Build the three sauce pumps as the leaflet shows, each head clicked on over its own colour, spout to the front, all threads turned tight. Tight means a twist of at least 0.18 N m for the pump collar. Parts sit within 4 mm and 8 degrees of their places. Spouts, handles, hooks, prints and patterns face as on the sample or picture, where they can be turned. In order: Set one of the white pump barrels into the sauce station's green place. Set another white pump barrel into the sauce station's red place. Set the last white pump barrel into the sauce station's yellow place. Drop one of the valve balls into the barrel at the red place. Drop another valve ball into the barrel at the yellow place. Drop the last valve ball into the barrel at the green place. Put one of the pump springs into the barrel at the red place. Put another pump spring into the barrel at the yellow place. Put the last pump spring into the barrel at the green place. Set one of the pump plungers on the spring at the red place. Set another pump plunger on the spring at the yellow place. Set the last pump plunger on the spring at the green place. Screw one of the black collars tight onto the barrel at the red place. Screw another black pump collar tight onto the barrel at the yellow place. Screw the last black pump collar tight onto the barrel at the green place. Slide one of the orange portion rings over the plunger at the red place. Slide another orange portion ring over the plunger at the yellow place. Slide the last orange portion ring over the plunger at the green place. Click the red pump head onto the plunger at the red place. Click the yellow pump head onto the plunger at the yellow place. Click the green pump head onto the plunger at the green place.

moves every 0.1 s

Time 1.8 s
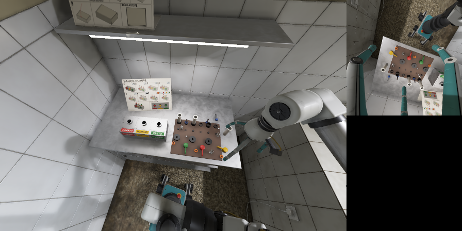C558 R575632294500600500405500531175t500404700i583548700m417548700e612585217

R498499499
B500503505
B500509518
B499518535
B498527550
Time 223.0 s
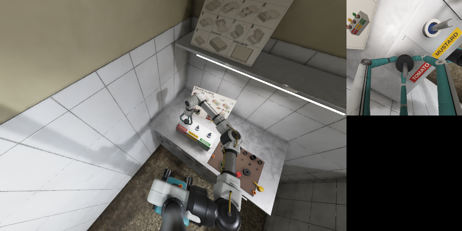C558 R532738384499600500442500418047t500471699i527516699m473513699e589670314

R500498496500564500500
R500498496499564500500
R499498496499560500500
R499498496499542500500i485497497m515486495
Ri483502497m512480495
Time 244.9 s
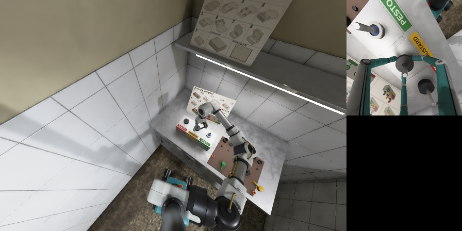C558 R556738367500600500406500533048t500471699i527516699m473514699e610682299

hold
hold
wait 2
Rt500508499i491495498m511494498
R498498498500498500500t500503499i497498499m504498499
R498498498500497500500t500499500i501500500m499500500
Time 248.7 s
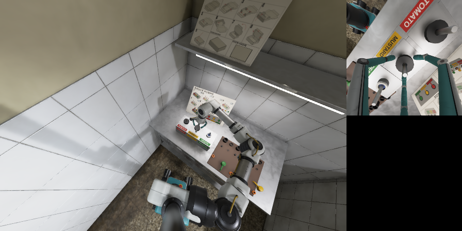C558 R555738367500600500539500592061t500463699i532518699m468518700e614668300

Rt500504501i496498501m505498500
Rt500504500i496498500
Rt500505500i495497500m504497500
Rt500505500i495497500m504497500
Rt500505500i499500500m500499500
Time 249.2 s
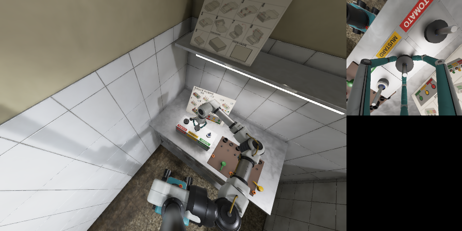C558 R555738367500600500539500592051t500470700i528517700m472516700e614668300

Rt500501499i498499499m502499499
Rt500505499i492495498m508495498
Rt500510497i485491496m515492496
Rt500513497i482489495m518490495
R498499499500503500500
R498499499500521500500
R498498499500542500500
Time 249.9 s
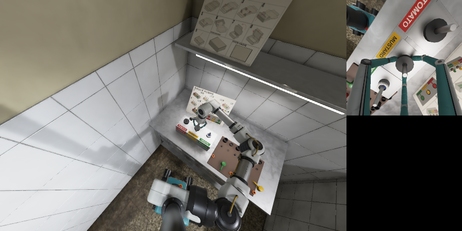C558 R555738367500600500546500589048t500471699i527515699m473516699e613668300

R498498499500557500500i483491495
R498499499500563500500
R498499499500564500500
R498498499500564500500
R498498499500564500500
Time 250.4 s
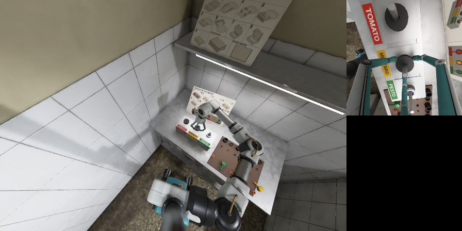C558 R555738367500600500599500516048t500471699i528515699m474516699e613670300

R499498500500564500500e498509500
R499498499500564500500i482492495m515489496
R499498499500564500500
R499498499500564500500
R499498499500564500500i481493495m514490496
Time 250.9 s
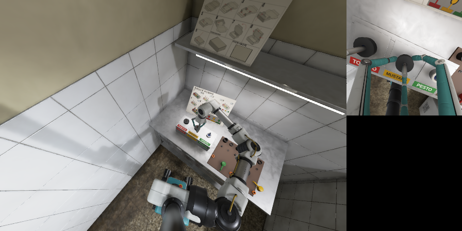C558 R555738367500600500568500427048t500471699i528515699m474516699e612673300

R499498499500564500500
R499498499500564500500
R499498499500564500500
R499498498500563500500
R499498498500563500500
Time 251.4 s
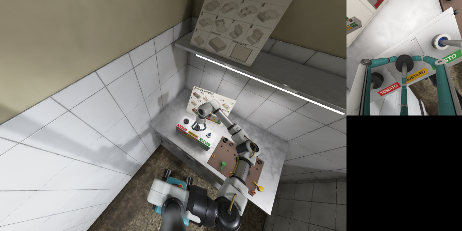C558 R555738367500600500477500403048t500471699i527516699m473515699e612676299

R499498498500564500500
R498498498500564500500
R498498498500564500500m517491495
R498498498500564500500
R499498498500561500500
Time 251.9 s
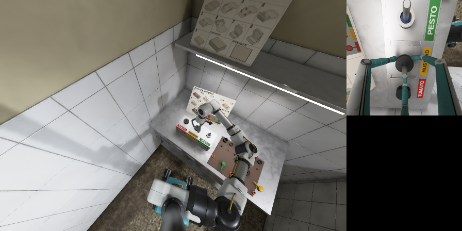C558 R555738367500600500406500465047t500471699i528512699m476519699e611679299

R499498498500543500500i481498496m512484496
Ri479503496m508479496
Ri480507497m506474496
hold
hold
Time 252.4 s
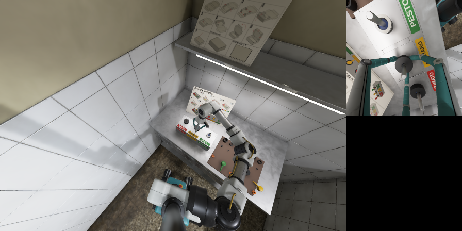C558 R555738367500600500400500501046t500471699i526510699m478523699e611681299

Rt500510498i487504498m510487497
R499497502t500503499i496501499m502494499
Rt500499500i501500500m499500500
R498495501t500498500m498500500
R498490500500501500500t500498500i500501500m498500500
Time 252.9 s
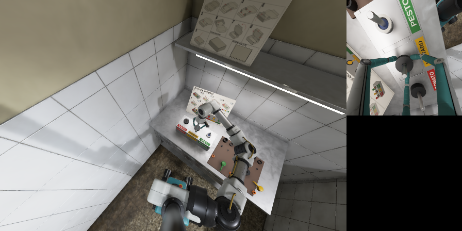C558 R555738367500600500400500501050t500469699i529510699m477524699e611680299

R498483500t500498500i500501500m498501500
R499469500t500495500i504505500m494501500e505475503
R499457499t500492500i507509500m491499500e507460504
R501452497500497500500i506508500m491497500e509455502
R504457494500494500500m494497500e511460497
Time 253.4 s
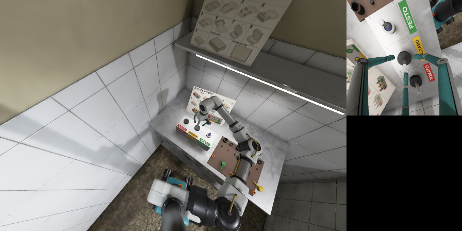C558 R555724367500600500400500501066t500461699i535518699m468523699e612669301

R516468484500487500500m497497500e519471487
R528479473500480500500i500501500
R540491462499473500500
R547499456499470500500
R550506454499468500500
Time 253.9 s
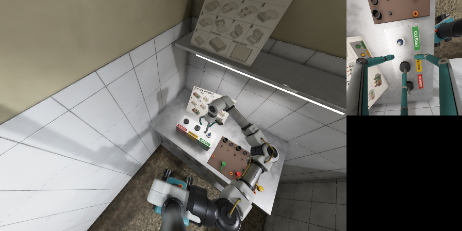C558 R569716355500600500405500470067t500460699i535520699m465520699e626661289

R550510454500468500500
R549513454500467500500
R549514454500467499500
R549516454499467499500
R549517454499467499500
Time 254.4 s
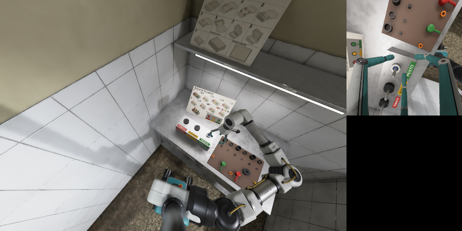C558 R592722335500600501431500427067t500460699i535520699m465520699e641663263

R548519455499467500500
R548519455500467500500
R548520455500467500500
R548521455500467499500
R548522455500467499500
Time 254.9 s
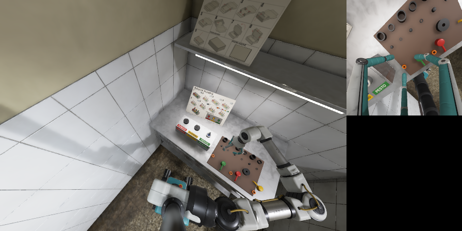C558 R614731316499600500475500403067t500460699i535520699m465520699e647663234

R547523456500467499500
R547524456499467500500
R547525456499467500500
R547526457500467500500
R546528457500467499500
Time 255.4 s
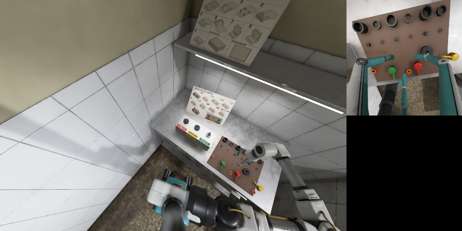C558 R635743297499600499526500403067t500460699i535520699m465520699e645658210

R543529459500468499500
R539530463500470499500
R529528473500476500500
R518523483501482500500
R508514491
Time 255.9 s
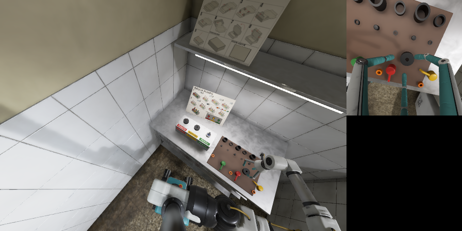C558 R652756283499600500562500422067t500460699i535520699m465520699e642654200

R502506496500495499500
hold
hold
hold
hold
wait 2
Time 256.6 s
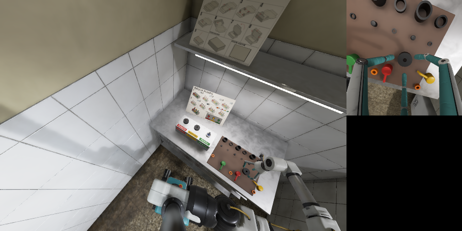C558 R653758282500600500566500425067t500460699i535520699m465520699e642654199

hold
R499498500
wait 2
R498504500
R498510499
R498518499
R498521499
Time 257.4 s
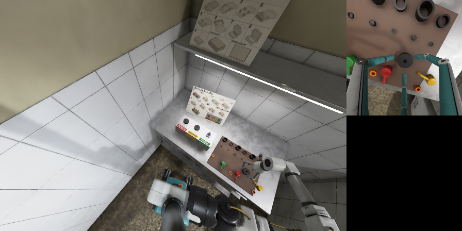C558 R652761282500600500566500425067t500460699i535520699m465520699e643655201

R498520499
R499515499
R499508499
hold
hold
